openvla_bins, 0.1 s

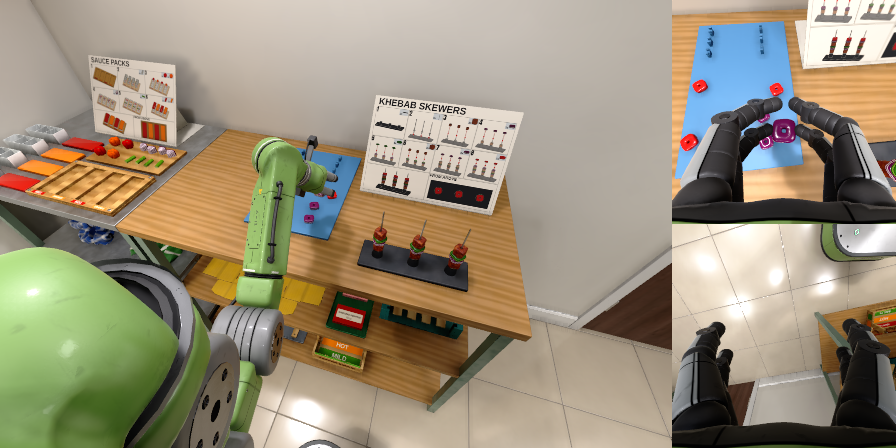R 546 502 527, 0 70 72, -88 -34 33, 126, tips 18 -74 147, 18 74 147, -18 74 147, -18 -74 147. L -39 -108 775, 28 2 96, 92 29 -27, 6, tips 18 12 145, 18 -10 144, -18 -20 147, -18 21 147. Base. Head 29 46. Camera 1488, 0 -70 -72

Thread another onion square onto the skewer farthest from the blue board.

128 128 128 128 128 128 255 128 128 128 128 128 128 128 128 128 128 128 128 145 130 117 128 128 128 11 128 128 128 128 128 128 128 128 128 128 128 128 128 128 128 128 128
